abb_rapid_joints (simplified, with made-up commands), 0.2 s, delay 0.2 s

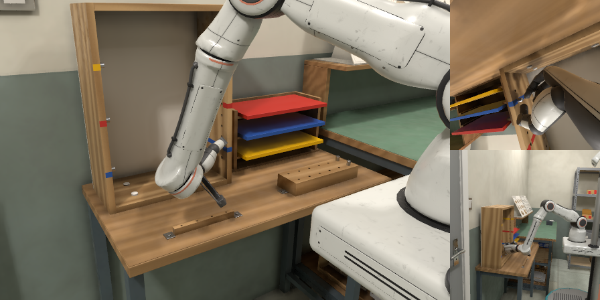R joints -31 60 99 -134 87 5, 697 51 118, 41 -88 25, 78 19 -60, 7, tips 24 46 155, 25 88 157, 10 62 95, -14 59 83, -31 56 75. Torso joints 515. Base. Camera -181 562 480, 80 -49 -35, -52 -85 0
MoveAbsJ [-30.6,60.5,98.8,-133.9,87.2,5.0], v10, fine, tool0;
g_MoveTo 7.1;
Set_thumb [23.8,46.5,154.5];
Set_index [25.0,87.5,156.8];
Set_middle [9.6,62.2,94.9];
Set_ring [-14.0,59.2,82.9];
Set_little [-31.0,56.3,75.2];
Set_torso [515.0];
Set_base [0.0,0.0,0.0];

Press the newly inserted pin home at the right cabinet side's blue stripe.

MoveAbsJ [-30.1,59.3,100.4,-134.5,87.3,5.6], v40, fine, tool0;
g_MoveTo 8.9;
Set_thumb [24.1,45.1,154.6];
Set_index [25.0,88.8,156.8];
Set_middle [8.6,62.2,103.9];
Set_ring [-14.0,58.3,89.5];
Set_little [-30.2,56.4,80.5];
Set_base [0.0,-0.1,0.0];
